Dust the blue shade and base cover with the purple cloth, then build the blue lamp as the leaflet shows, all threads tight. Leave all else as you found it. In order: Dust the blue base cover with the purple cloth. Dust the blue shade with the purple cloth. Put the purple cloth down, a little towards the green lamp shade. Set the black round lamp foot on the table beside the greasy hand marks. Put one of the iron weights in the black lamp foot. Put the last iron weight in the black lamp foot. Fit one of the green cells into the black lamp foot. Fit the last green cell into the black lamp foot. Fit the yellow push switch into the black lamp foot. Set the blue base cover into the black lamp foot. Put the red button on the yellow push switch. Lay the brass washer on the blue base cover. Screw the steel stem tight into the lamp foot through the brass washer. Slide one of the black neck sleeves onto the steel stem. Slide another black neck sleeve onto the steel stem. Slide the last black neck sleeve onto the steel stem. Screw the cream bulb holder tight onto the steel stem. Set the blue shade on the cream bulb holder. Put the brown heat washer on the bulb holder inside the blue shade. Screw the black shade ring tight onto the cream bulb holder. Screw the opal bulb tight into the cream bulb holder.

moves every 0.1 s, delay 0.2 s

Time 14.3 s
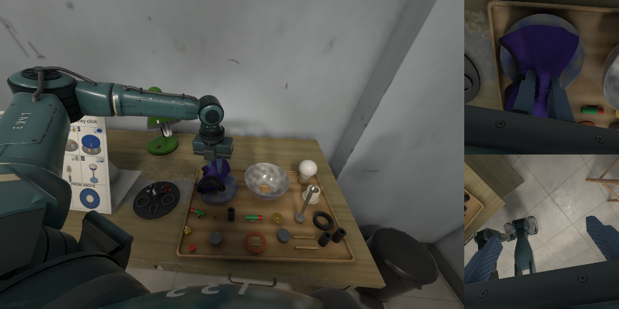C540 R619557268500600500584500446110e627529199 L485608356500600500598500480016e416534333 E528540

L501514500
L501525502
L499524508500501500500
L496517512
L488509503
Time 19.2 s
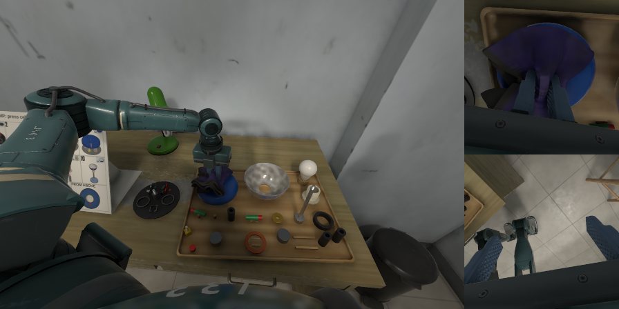C540 R619557268500600500584500446110e627529199 L483617358501600500598499479016e414542333 E528540

hold
R494503506500499501460 L499488499
R488508514500499501460 L499472499
R480513524500497502460 L500459500499501500500
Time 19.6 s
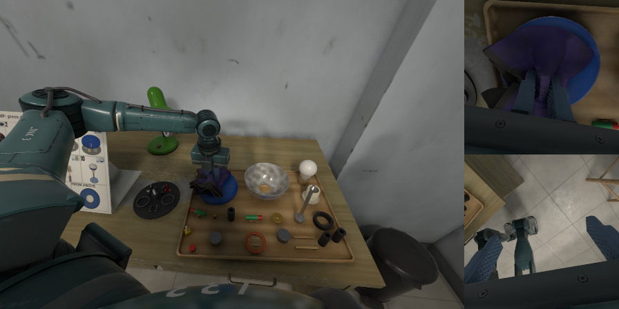C540 R619557268500600500584500446110e627529199 L482617357500600500598500479016e414542333 E528540

R473517531501496503460 L501455499499503500500
R468521536501496503460 L506466500500512497500e500488499
R464523539501496503460 L511481502500521494500e501493500
R463523542501495503460 L514493502499526493500e502498501
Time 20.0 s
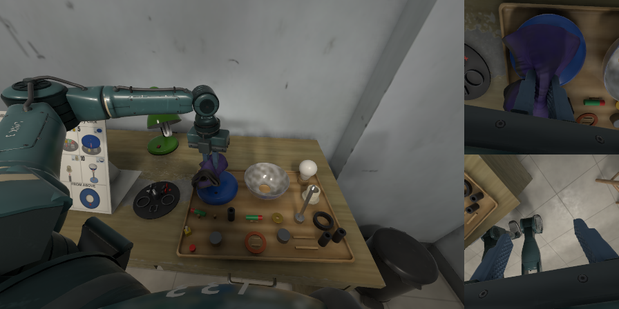C540 R609563280497600501587503451076e628527207 L483600357501600499597499475016e412538331 E528540

R463523542502495504463 L516498502500528492500
R464523540502495504500e491500542 L516500502502528492500
R464522540502495503500 L515500502502528492500
R464522541502496503500 L514499502503528491500
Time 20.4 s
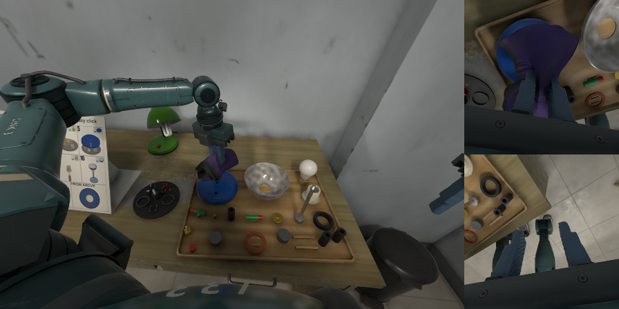C540 R592574298491600502590509457040e626527226 L489596357511599497580489441016e413536332 E528540

R464523542502495504500 L515500502504528491500
R464523541502495504500 L515499502504527491500
R464523541502495503500 L515500501505527491500
R464522541502495503500e473510540 L515499502506527491500
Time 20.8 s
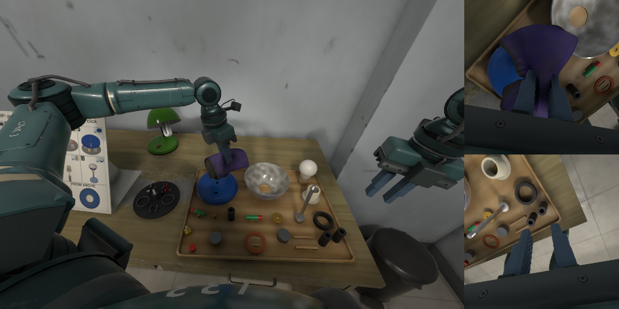C540 R576584316486599502592514464026e620529246 L496596358522597494547484413015e414538332 E528540

R464522541502496503500 L514499502507527491500
R464523541502496503500 L515499502508527490500
R465522540503495503500 L515500501508526491500
R469519537503496503500 L512499501507522492500
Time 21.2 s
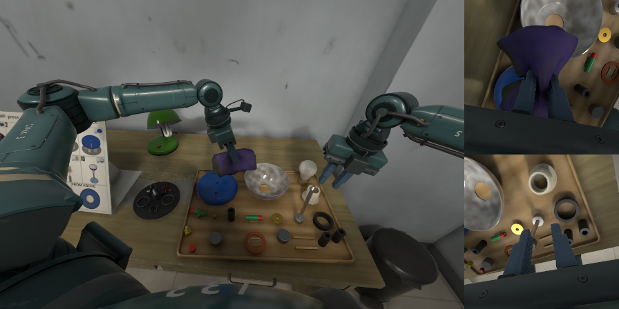C540 R560595334481598503594519471026e608535264 L502596359533594492508489401015e415541333 E528540

R475516530502497503500 L508500501505516494500e503501502
R484511520502498502500 L505499501503509497500
R492506512
R495503508501499500500 L500500499
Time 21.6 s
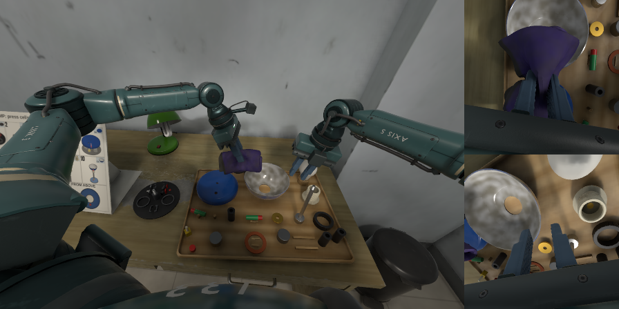C540 R547603348476597504594524477026e592542277 L507596360541591490479498402015e416542334 E528540

R494503507
hold
hold
R501500500
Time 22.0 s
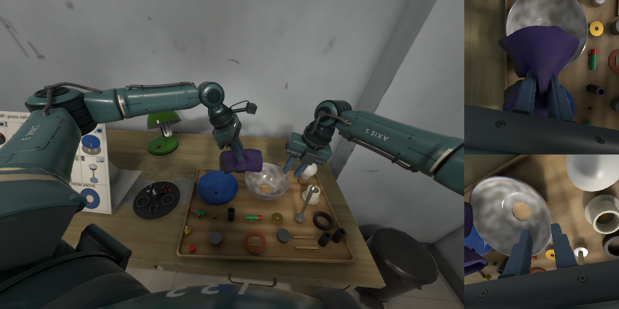C540 R544604351476597505595525479026e587544280 L507596360541591490478499402015e416542334 E528540

hold
hold
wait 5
R504511499
R506521499501499500500
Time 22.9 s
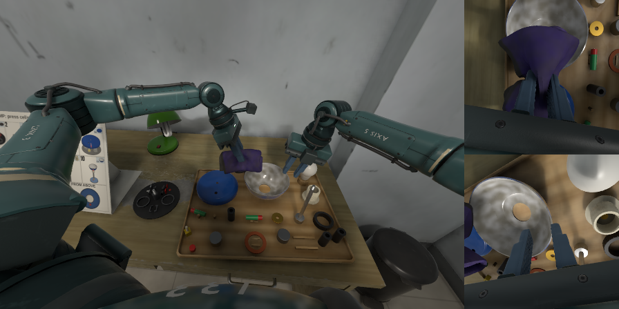C540 R544604352476597505594525478026e586544280 L507596360541591490479499402015e416542334 E528540

R503524499
R499520500
R497516501
R497511501
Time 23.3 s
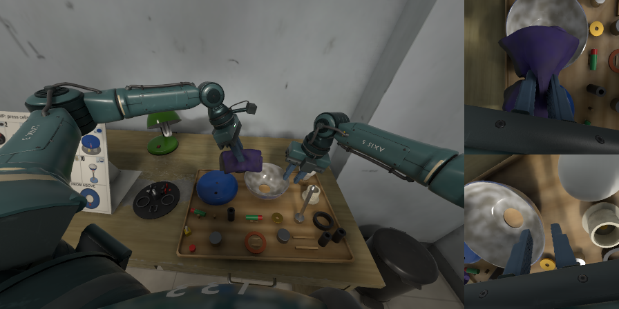C540 R546613351476597506595525479026e587548279 L507596360541591490479499402015e416542334 E528540

R498506500
hold
hold
R500500500500500500495
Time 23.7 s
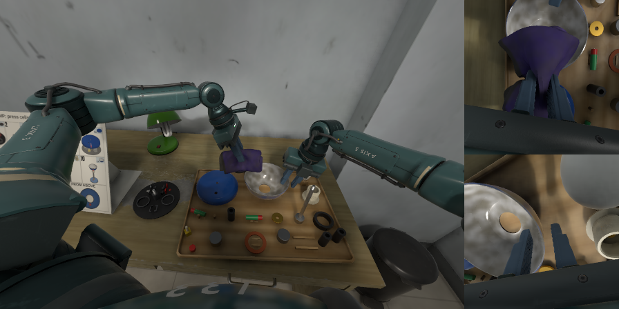C540 R545617351476597506595525479026e586550280 L507596360541591490478499402015e416542334 E528540

hold
hold
R500500500500500500495
hold
R500500500500500500495
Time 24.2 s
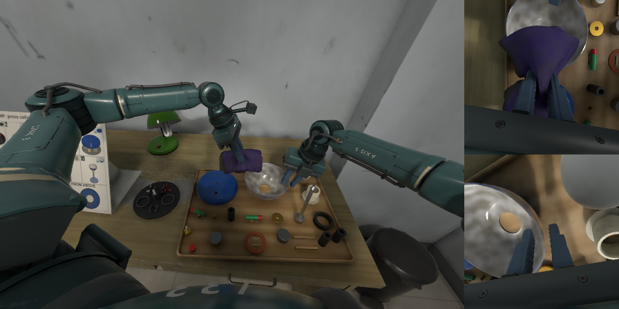C540 R545617351476597506595525479016e586550280 L507596360541591490478499402015e416542334 E528540

hold
R500500500500500500497
hold
R500500500500500500497
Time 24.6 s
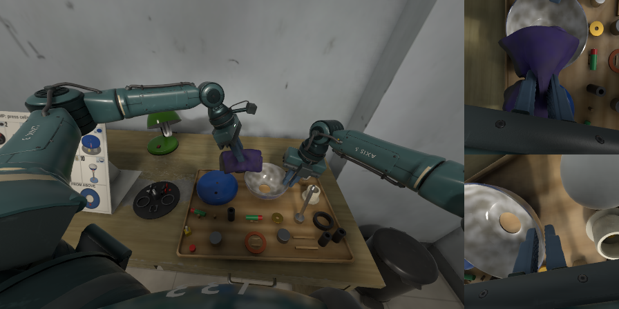C540 R545617351476597506595525479006e586550280 L507596360541591490478499402015e416542334 E528540

hold
hold
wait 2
R500499500500500500505 L516502496501502499500
L531506493
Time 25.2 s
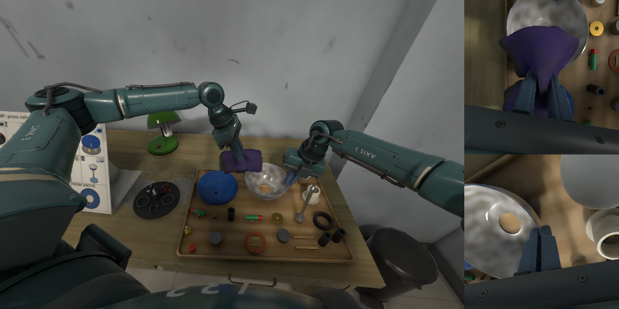C540 R545617351476597506595525479002e586550280 L507596360541591490478499402015e416542334 E528540

L535515492
R500500500 L532523493501500500500
L523529495e520509506
L514533497501501499500e513512503
